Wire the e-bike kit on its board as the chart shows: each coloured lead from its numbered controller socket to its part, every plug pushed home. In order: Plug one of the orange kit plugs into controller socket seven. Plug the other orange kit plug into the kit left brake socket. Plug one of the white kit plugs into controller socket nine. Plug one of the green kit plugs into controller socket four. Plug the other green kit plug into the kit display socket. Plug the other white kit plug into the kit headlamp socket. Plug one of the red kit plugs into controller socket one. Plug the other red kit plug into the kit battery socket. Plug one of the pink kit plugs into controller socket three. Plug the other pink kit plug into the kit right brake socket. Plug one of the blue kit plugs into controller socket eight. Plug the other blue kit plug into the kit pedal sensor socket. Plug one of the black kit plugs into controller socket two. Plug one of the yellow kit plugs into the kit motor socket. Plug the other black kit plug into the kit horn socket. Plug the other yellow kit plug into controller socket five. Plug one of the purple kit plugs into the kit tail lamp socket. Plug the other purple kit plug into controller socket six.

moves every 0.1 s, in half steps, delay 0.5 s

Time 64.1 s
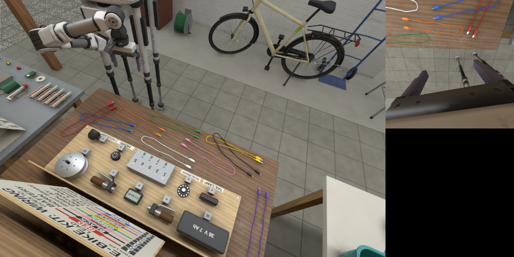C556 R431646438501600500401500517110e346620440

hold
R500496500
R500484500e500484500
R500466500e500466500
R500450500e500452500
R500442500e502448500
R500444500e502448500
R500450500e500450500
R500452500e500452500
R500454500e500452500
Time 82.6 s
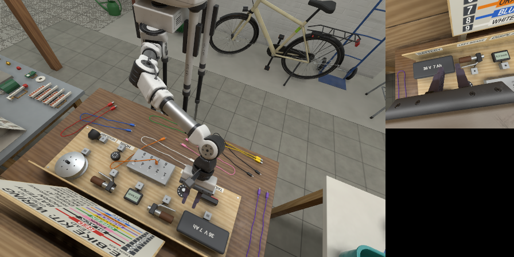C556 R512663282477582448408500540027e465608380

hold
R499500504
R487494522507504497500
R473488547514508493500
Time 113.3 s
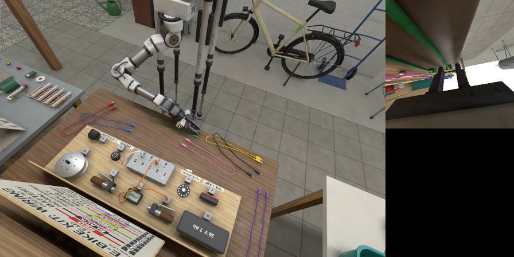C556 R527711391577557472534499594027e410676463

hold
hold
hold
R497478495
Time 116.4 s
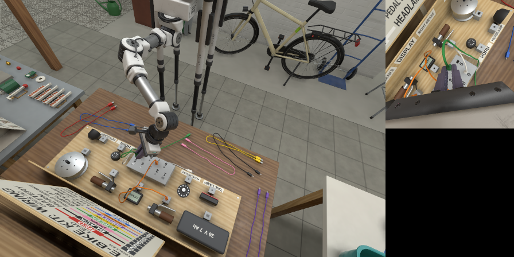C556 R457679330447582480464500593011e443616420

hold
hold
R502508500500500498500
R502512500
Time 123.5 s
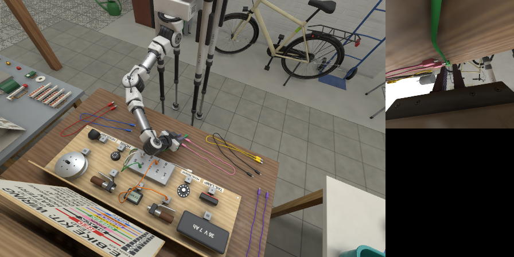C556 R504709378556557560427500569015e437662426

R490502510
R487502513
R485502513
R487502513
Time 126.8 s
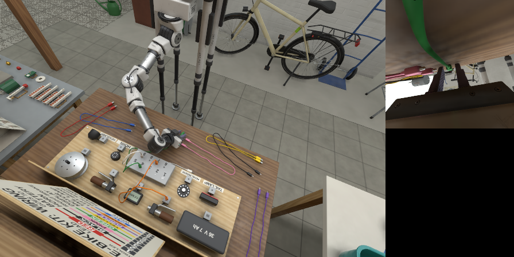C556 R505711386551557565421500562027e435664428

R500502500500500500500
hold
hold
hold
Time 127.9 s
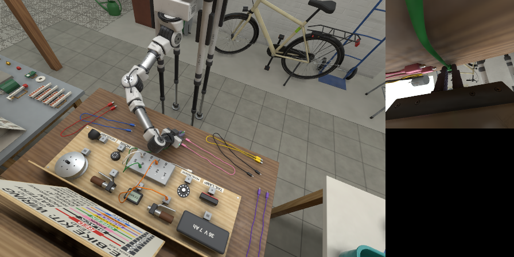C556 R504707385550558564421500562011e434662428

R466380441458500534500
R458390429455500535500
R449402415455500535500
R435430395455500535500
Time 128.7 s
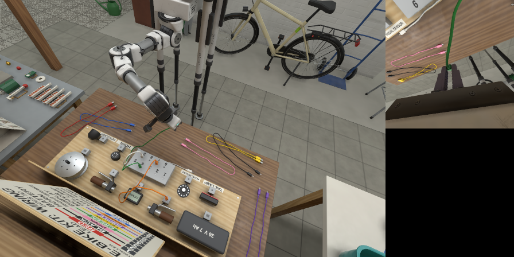C556 R491662362517596522422500562011e432620425

R420516370453500537500
R426540381455498537500
R437568398458498534500
R458602429468498524500
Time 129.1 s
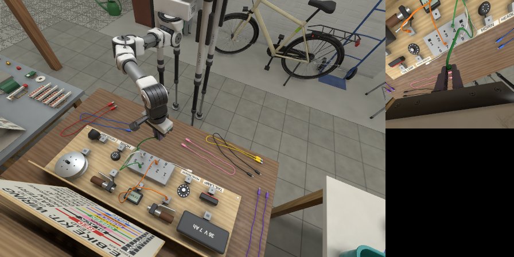C556 R476656338492599491422500563011e439611423

R476624460480500514500
R491632486
R499624496
R502602500
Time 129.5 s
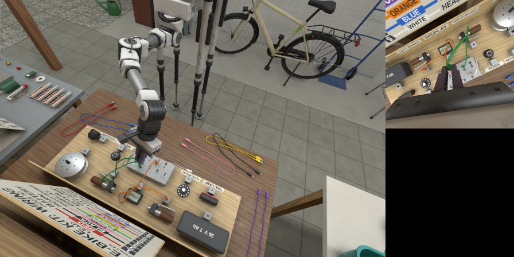C556 R461663315469588463422499563011e444615420

R502574502
R502540502
hold
hold
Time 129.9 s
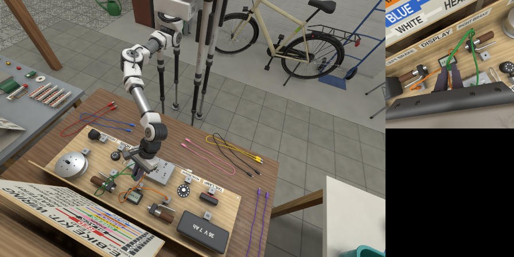C556 R458687309464582456423500563011e444626418

hold
R500510500500500498500
R502516500
R502518498
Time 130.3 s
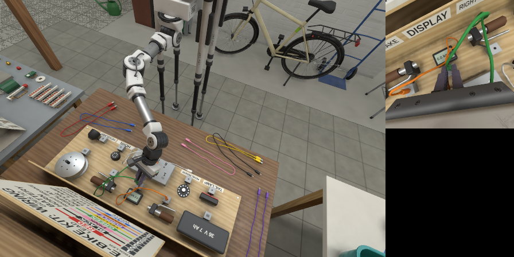C556 R458696309464582456422500563011e444631418

R500512498
R500512500
R500514502
R500516500
R500518500
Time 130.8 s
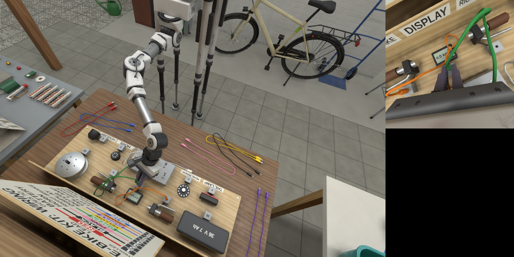C556 R459699309464582456422501563011e444632417

R500516500500500498500
hold
hold
R500516500
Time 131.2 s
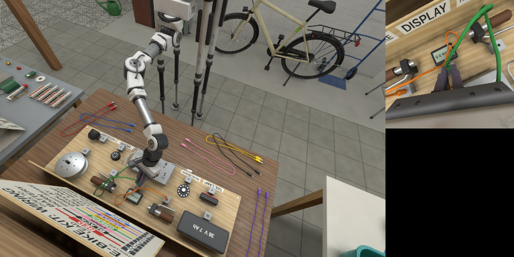C556 R459700309464582455422500563011e445633417

R500522500
R500528500
R500532500
hold
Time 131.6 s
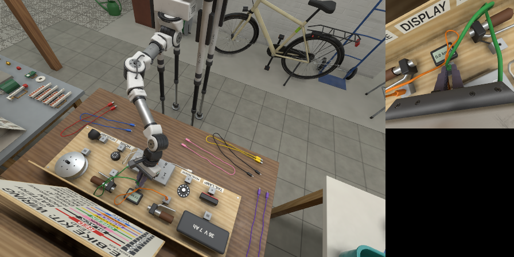C556 R459701309464582455422501563011e444634417

R500524500
hold
hold
R500514500
R498504500502500498510
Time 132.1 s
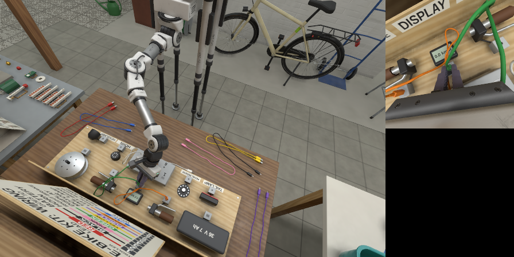C556 R459702310464581454423501563011e444634417

R498502500502500498508
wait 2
R503496503
R510478510500500502500
R518452520
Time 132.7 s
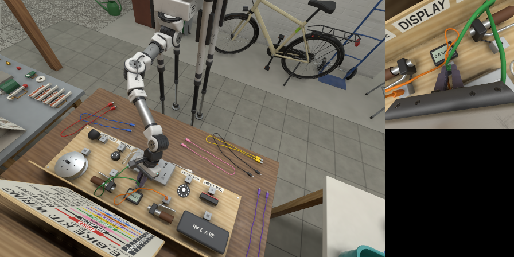C556 R459702310464582455422501563012e444634417

R523416526502504502500
R523390526502510498500
R515388518508526493500
R506406511511540488500
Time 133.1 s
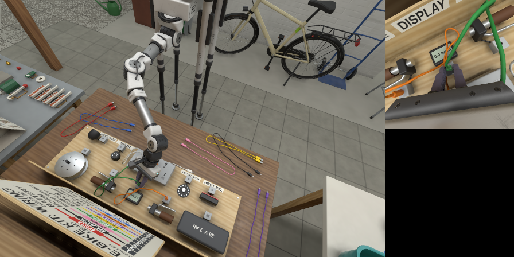C556 R459702310465582455423501563019e444633418

R500426510514552483500
R495442515515556481519
R490458528513556478500
R491476539509556477500
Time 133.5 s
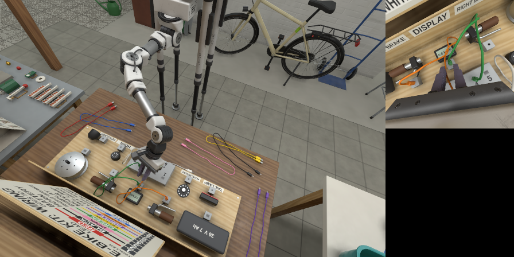C556 R463684315462582457425500566019e443622419

R505490542507556477500
R522496538505556477500
R543500530504556474500
R551500521500556473500
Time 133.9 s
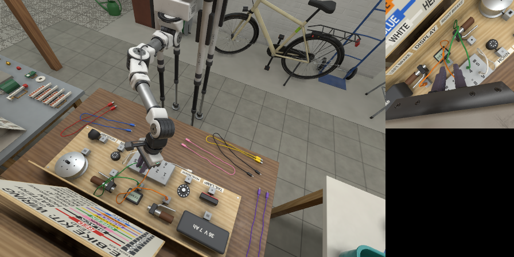C556 R463670317462590479453500588019e455619415

R556500516497556475500
R555498512495554474500
R555498510493554474500
R553500510490554473500
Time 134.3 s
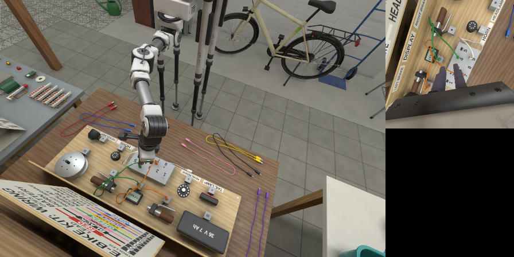C556 R465668325472596497490500599027e458619414

R555500512487554475500
R553500512485554476500
R555498510482554478500e443518518
R553500510480554477500e442520520
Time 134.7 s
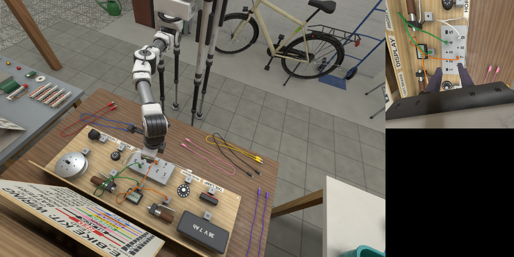C556 R476667328490600503528500596038e457620414

R553500512478554479500
R550498513478554481500
R552498514475554484500
R550500513472554486500
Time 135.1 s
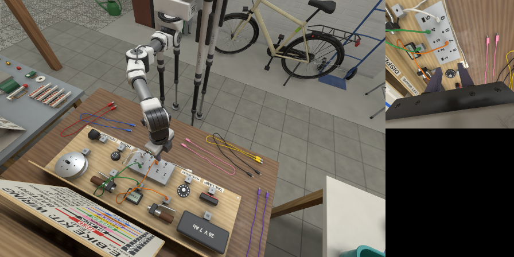C556 R487667331506600494562501579038e446622417

R550502513472554488500
R550504515472554490500
R550510515471552493500
R548518515470552497500
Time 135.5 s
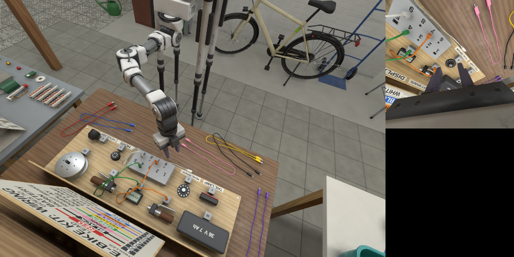C556 R497666333514596475587500550038e437624422

R544526514469552499500
R538536513469552501500
R532558511472548504500
R528582510478540505500
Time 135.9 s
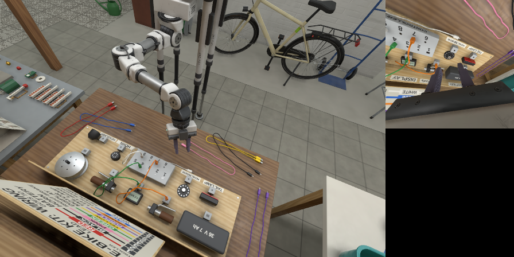C556 R507667336507588453599500514038e435622423

R519602506487524503500
R508606502
R498592500
R500568502500500500500
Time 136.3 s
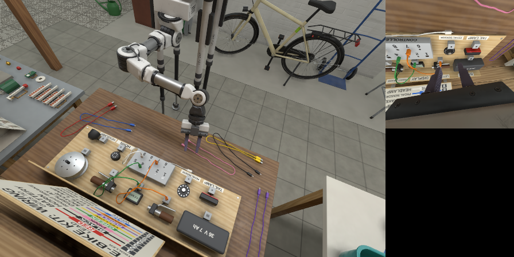C556 R515673338486576437598500479038e445623418

R500536502
hold
R500500500
hold
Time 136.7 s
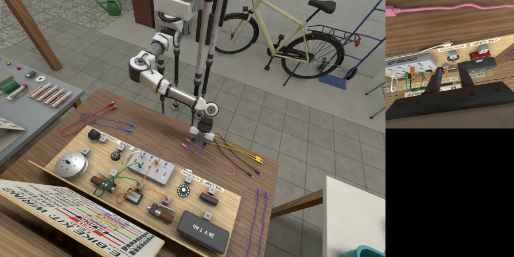C556 R518693339475571434593500464038e452634415

hold
R496514491500502498500
R492528482501504496500
R488544473501506496500
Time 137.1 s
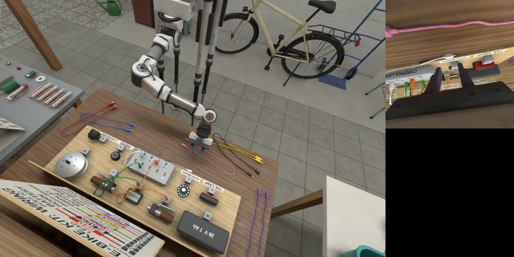C556 R519699340475571434593500464038e452636414

R486548470500506498500
R490544473502504500500
R492532480
R497520487
R495512493
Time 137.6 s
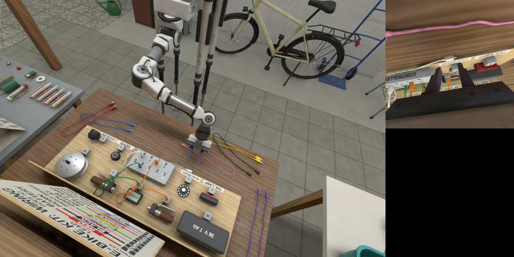C556 R517704336475572435592498462038e453639414

hold
hold
R500500500
R500500500500500500462
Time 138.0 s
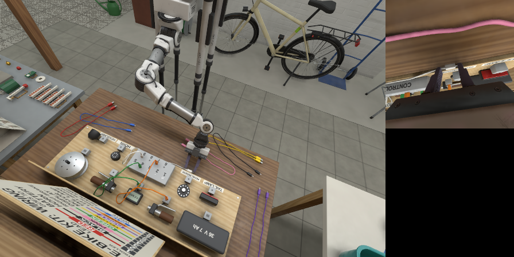C556 R515711332473572436592499460038e456644414

hold
hold
hold
hold
hold
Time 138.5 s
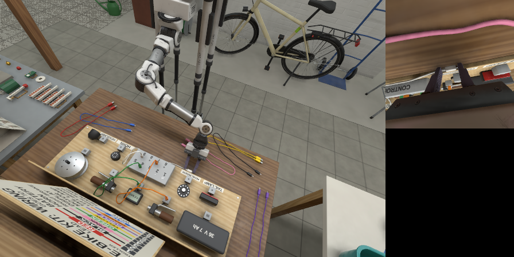C556 R515712332473572436592499460038e456644414

hold
hold
R502500502
R503500507
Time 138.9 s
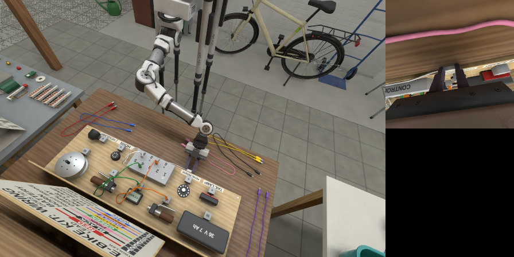C556 R515712332473572436592499460025e456644414

R507498514
R508498518
R510498521
R509500523
R510502521
R507502516500500500513
R504502509
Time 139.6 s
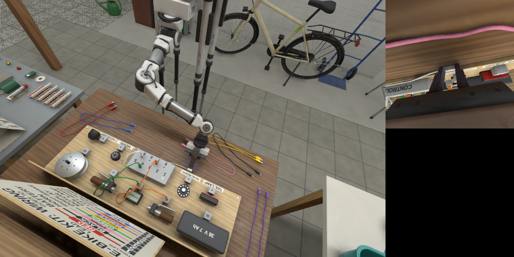C556 R516712334473572436592499460025e455644414

hold
hold
hold
R503492505
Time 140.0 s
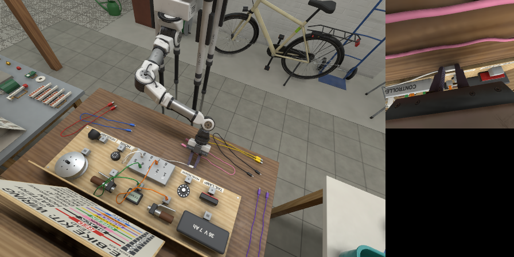C556 R518712338473572436592499460025e455644414

R504484511
R507472516
R506470518
R505478513
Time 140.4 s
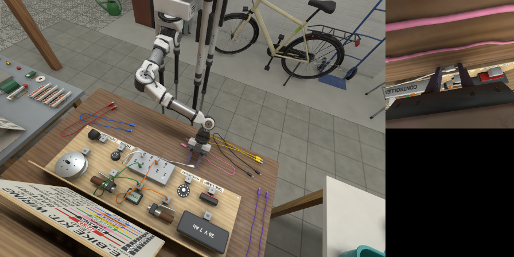C556 R518712339473572436592499460038e455644414

hold
hold
hold
hold
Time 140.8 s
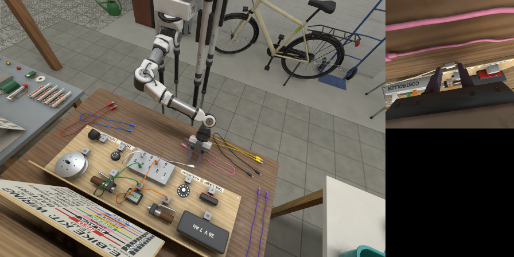C556 R519707341474572436592499460038e454642414

R502500500
hold
R502500500
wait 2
R500476500500500500489
R500448498502500502500
R500408498e494446499
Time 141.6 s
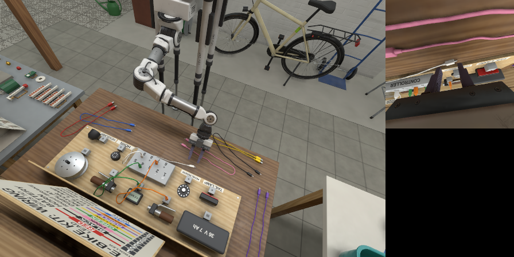C556 R520706342473572436592499460038e454641414

R500388500502496500500
R496394499509482498500
R492420498517464496500
R488446497522452495500
R488460499523448497500
